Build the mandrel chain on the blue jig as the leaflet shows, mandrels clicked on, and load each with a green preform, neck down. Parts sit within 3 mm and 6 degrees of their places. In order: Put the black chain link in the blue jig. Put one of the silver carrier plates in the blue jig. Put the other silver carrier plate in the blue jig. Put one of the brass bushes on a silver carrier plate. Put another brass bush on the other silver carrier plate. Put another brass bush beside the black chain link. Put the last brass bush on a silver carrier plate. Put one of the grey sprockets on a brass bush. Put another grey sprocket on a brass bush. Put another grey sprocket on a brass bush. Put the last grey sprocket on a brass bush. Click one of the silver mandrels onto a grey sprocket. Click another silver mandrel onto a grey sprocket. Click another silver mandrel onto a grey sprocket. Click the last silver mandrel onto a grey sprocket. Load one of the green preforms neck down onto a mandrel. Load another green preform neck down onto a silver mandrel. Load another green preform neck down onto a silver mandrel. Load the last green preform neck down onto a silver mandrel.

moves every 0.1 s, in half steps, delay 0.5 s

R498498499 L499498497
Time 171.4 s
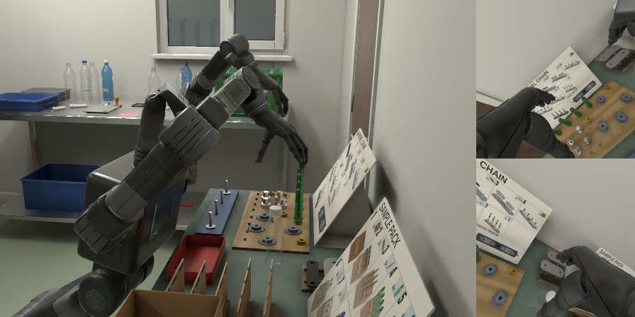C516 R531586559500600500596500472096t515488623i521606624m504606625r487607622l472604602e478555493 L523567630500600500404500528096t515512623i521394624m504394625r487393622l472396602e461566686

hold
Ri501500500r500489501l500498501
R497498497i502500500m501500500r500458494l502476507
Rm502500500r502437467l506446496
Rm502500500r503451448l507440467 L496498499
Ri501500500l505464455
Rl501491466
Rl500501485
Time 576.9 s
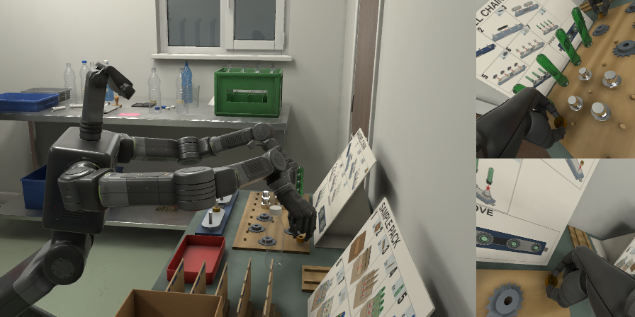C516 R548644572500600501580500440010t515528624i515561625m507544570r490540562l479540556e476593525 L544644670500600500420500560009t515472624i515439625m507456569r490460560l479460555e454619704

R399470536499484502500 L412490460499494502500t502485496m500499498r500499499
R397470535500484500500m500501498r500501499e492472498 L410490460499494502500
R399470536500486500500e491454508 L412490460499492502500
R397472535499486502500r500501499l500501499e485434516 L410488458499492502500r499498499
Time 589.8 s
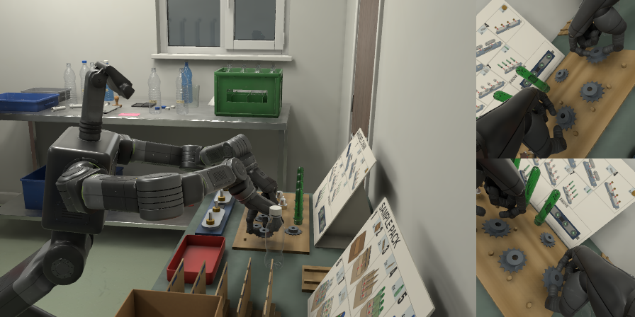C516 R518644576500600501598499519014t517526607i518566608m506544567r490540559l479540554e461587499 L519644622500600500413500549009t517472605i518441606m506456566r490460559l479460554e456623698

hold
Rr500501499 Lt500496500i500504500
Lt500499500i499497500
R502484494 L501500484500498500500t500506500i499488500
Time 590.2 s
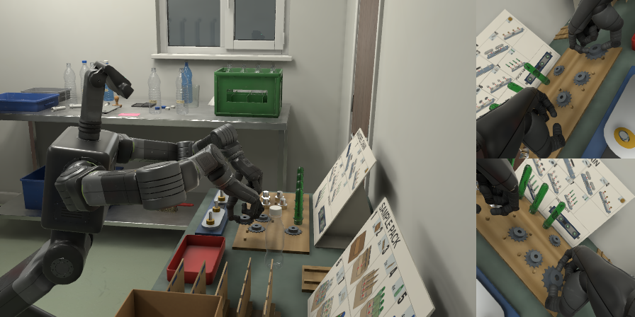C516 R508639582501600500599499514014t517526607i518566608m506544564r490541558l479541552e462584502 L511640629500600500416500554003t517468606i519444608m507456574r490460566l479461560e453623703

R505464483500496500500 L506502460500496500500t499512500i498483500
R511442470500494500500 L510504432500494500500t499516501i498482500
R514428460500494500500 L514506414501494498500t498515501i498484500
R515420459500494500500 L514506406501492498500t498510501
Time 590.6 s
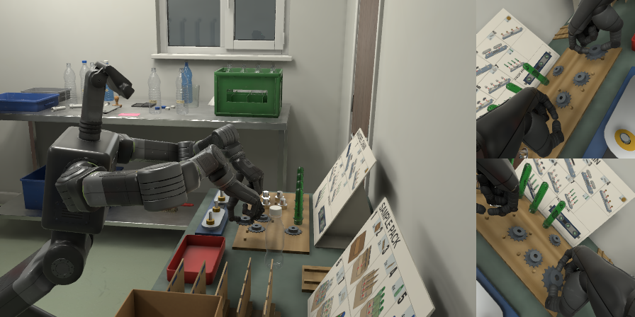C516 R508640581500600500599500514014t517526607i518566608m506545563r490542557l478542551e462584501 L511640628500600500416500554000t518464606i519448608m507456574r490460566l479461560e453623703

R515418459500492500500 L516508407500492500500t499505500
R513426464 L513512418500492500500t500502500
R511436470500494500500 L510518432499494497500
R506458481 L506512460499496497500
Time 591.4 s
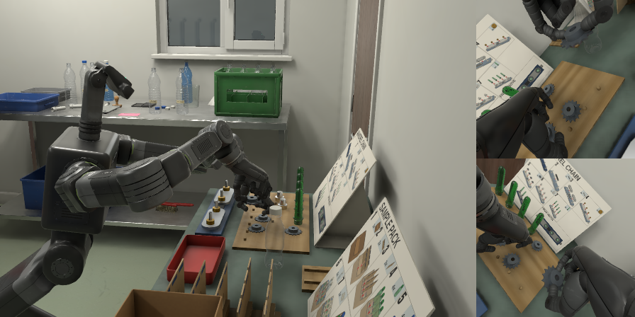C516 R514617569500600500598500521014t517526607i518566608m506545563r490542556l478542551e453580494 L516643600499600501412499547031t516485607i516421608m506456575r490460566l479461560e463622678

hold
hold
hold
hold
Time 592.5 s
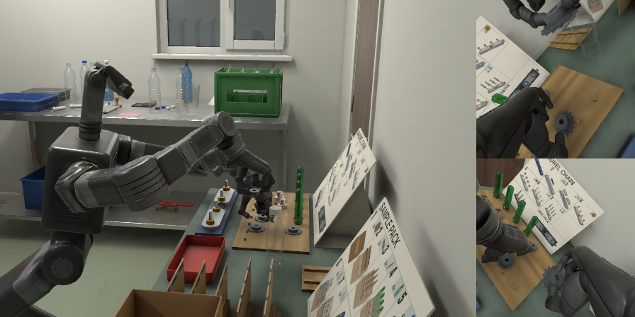C516 R514613567500600500597500522014t517526607i518566608m506545563r490542556l478542551e452580493 L517646596500600500411500546030t516484607i516422608m506456575r490460566l479461560e463623676

Lt500498500i501505500
Lt500497500i500505500
Lt500496500i500500499
Lt500500499i500501499
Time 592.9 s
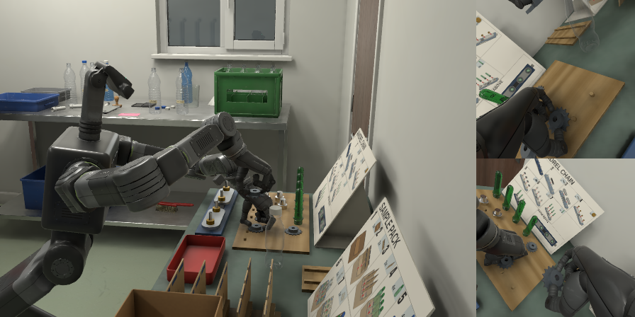C516 R515613567500600500598500522014t517526607i518566608m506545563r490542556l478542551e452580493 L517652597500600500411500546021t517478607i517429608m506456575r490460566l479461560e463625677

Lt500498498i501504498m500500498r500500499l500500499
Lt500495497i501508497m500500497r500500497l500500497
L497494501t501492498i502509497m500500497l501500497
L497478501m500500497r500500497
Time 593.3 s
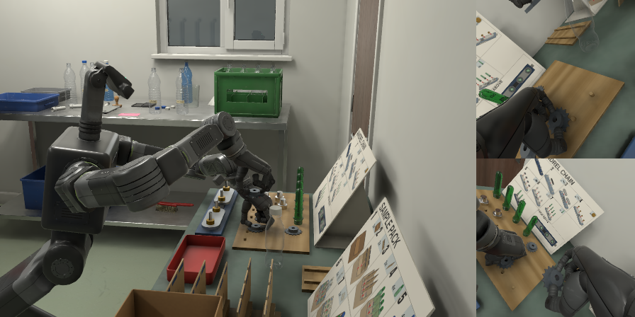C516 R514613567500600500597500522014t517526607i518566608m506545563r490542556l478542551e452580493 L517652596500600500411500546015t517475607i517435608m506456575r490460566l479461560e463625677

R494498505501502498500e496494499 L494460506t501492497m500500497r500500497l501499498
R480508517501510498500 L480456531i501509496m500500497l500500498
R463518531500520500500 L464462562500502500500m500500497r500500497l500500498
R449528545498528499500 L453466584m500500497l500500498
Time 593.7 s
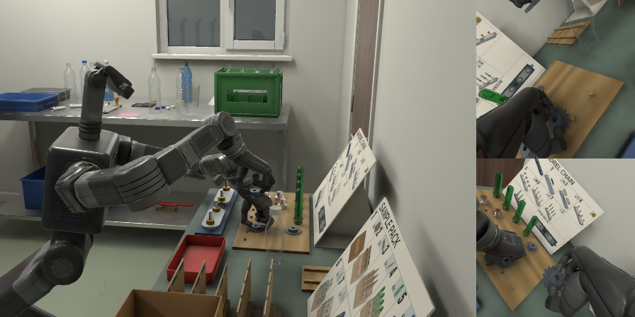C516 R515613567500600500597500522014t517526607i518566608m506545563r490542556l478542551e452580493 L517652596500600500411500546014t517474606i518435607m507456572r490460564l479461558e463625677

R443532549498532499500 L449466591500504500500m500500497r500500497l500499498
R440534551500534500500 L446466592e468492584
R440534551500534500500 L445464590m500500497r499499498l500499498e464488583
R438534550500534500500 L445464590500502500500
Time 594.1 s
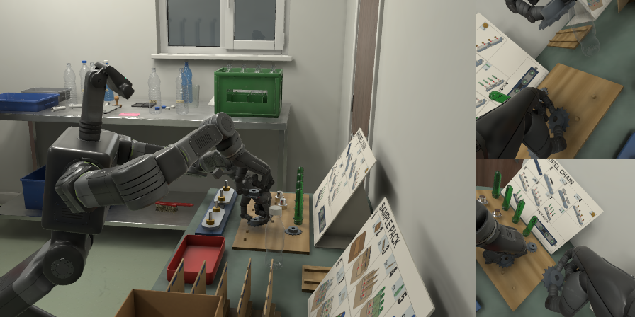C516 R512615568501600501598499518014t517526607i518566608m506545563r490542556l478542551e453578495 L515645600500600500411500546013t517474607i518435608m507456568r490460561l479460555e462623682

R438536550500534500500 L447464590499504502500
R440536551499536502500t501508496i501490496r500501499 L446468592501504503500m500499499r500498499l500499499
R443536549499534502500e539482590 L447476590501504503500
R449538543502530501500e531486583 L457502572
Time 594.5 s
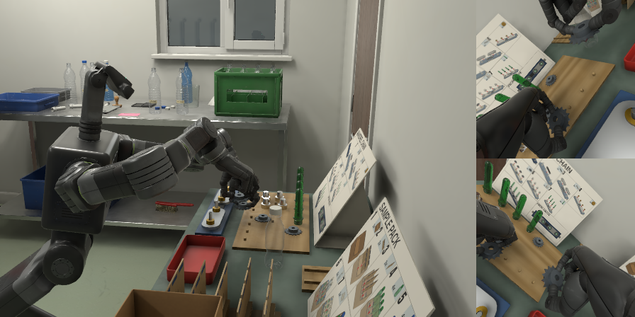C516 R501622578501600500600499495014t517526607i518566608m506545563r490542556l478542551e459574503 L505639618501600500412501548013t518473607i518435608m507456565r491460558l479459553e456622700

R458536533502522501500e525498568 L468526551500502500500
R476522518500514500500 L482524524
L494508506
R499498497
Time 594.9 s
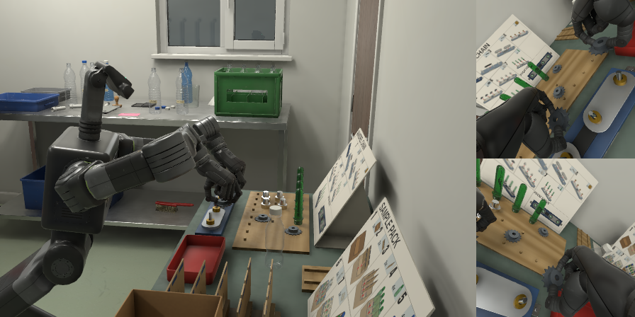C516 R489630588501600499596499471014t517526607i517565608m506545563r490543556l478542551e467570520 L494632637500600500413500550013t518473607i518435608m507455563r490458556l478458551e445621715

hold
hold
hold
hold
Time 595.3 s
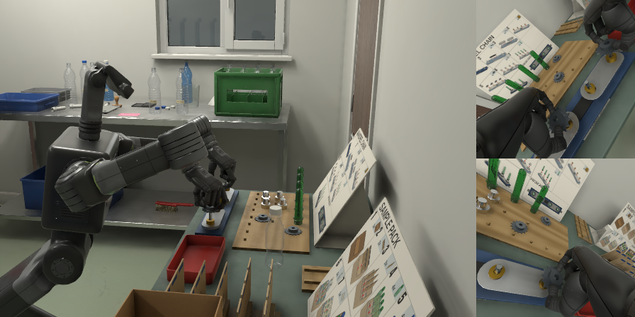C516 R482636595501600499591499458014t517527607i517565608m506545563r490543556l478542551e471569530 L489636646501600500414501551014t518473607i518435608m507455562r490457556l478458551e438623722

L499498497
hold
hold
hold
R498498499500502500500 L499498497
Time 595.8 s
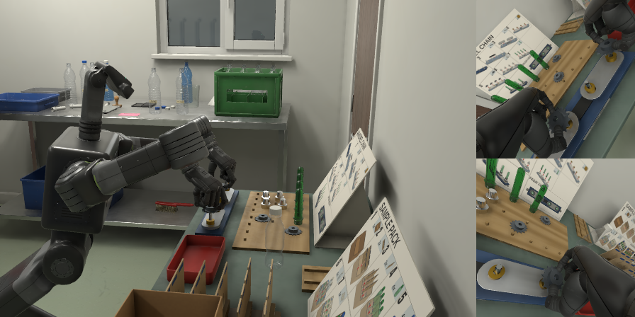C516 R482636594501600499591499458014t517527607i517565608m506545563r490543556l478542551e471569530 L489636646500600500414500551014t518473607i518435608m507455562r490457556l478458551e438623722

R496498499500506500500e497488503 L501498498
R497500497500510500500e494480506 L501502498
R497498497500510500500e493480510 L501506498
R497500497500508500500e495486511 L499508497
R497506497 L498508499
R498508499 L498508499
R498510499 L498510499
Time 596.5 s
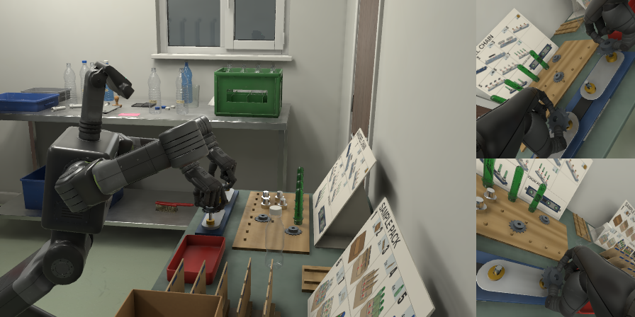C516 R482636594501600500589499455014t517527607i517565608m506545563r490543556l478542551e470567531 L489636646500600500414500551014t518473607i518435608m507455562r490457556l478458551e438623721

R498510499 L499510497
R496510499 L498510499
R498508499 L498508499
R498510499 L498510499
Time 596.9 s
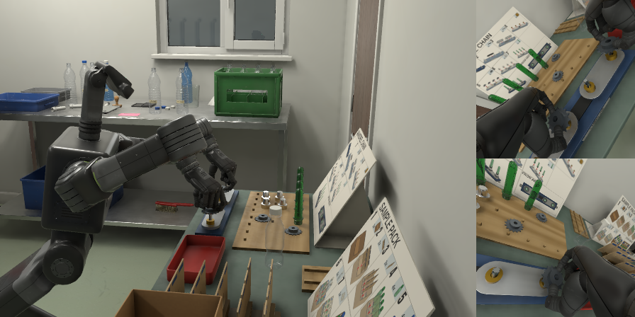C516 R482637594500600499587499451014t517527607i517565608m506545563r490543556l478542551e469565532 L489638646500600500414500551014t518473607i518435608m507455562r490457556l478458551e438624722

R498510499 L499508497
R498510499 L498510499
R499508497 L496506499
R499510497
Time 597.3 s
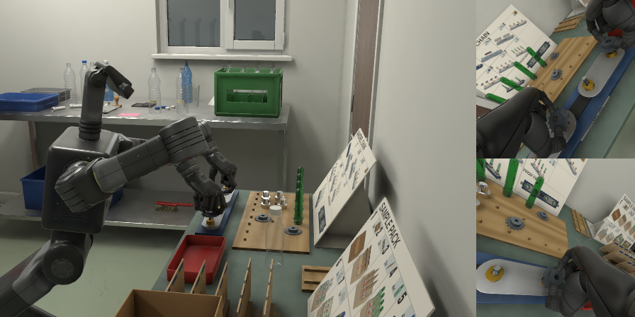C516 R482640594500600499587499451014t517527607i517566608m506545563r490543556l478542551e470567533 L489641646500600500414500551014t518473607i518435608m507455562r490457556l478458551e437626722

R498508499 L499498497
R498502499
hold
hold
